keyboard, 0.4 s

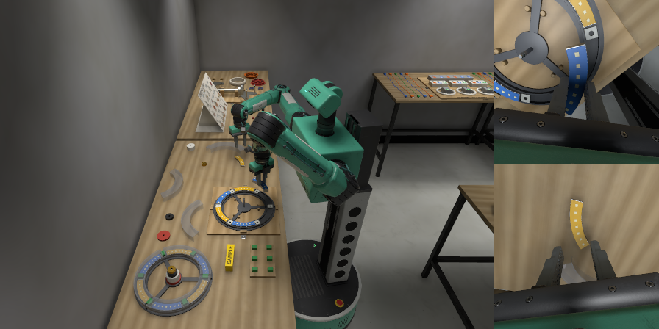R -46 982 1579, 0 100 0, -93 0 -38, 38. L 60 966 1219, 0 100 1, 82 -1 57, 23. Base. Camera 1104, 0 58 82, 100 1 0

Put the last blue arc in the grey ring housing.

L> d24 f56 w7 k1 e5 x23
